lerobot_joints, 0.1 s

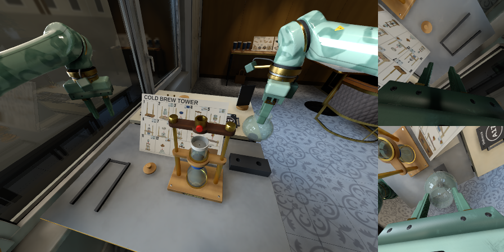R joints 125 17 -100 67 -108 115 113, 607 -103 301, 1 2 -100, 98 -21 0, 53. L joints 125 73 -93 99 149 -134 -66, 479 432 283, 0 0 -100, -60 80 0, 38. Torso joints 211. Base. Head 17 39. Camera 206 26 535, 74 23 -63, 30 -95 0
{"right_j1.pos": 125.3, "right_j2.pos": 17.0, "right_j3.pos": -99.6, "right_j4.pos": 66.7, "right_j5.pos": -107.7, "right_j6.pos": 114.8, "right_j7.pos": 113.2, "right_grip.pos": 48, "left_j1.pos": 125.0, "left_j2.pos": 73.0, "left_j3.pos": -93.1, "left_j4.pos": 99.1, "left_j5.pos": 148.7, "left_j6.pos": -134.1, "left_j7.pos": -66.1, "left_grip.pos": 35, "t1.pos": 211.2, "forward.pos": 0.0, "left.pos": 0.0, "turn_left.pos": 0.0, "pan.pos": 17.3, "tilt.pos": 39.1}

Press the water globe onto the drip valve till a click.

{"right_j1.pos": 129.7, "right_j2.pos": 11.7, "right_j3.pos": -99.6, "right_j4.pos": 60.8, "right_j5.pos": -106.2, "right_j6.pos": 119.9, "right_j7.pos": 110.4, "right_grip.pos": 39, "left_j1.pos": 125.0, "left_j2.pos": 73.0, "left_j3.pos": -93.1, "left_j4.pos": 99.1, "left_j5.pos": 148.7, "left_j6.pos": -134.1, "left_j7.pos": -66.1, "left_grip.pos": 35, "t1.pos": 211.2, "forward.pos": 0.0, "left.pos": 0.0, "turn_left.pos": 0.0, "pan.pos": 17.3, "tilt.pos": 39.2}
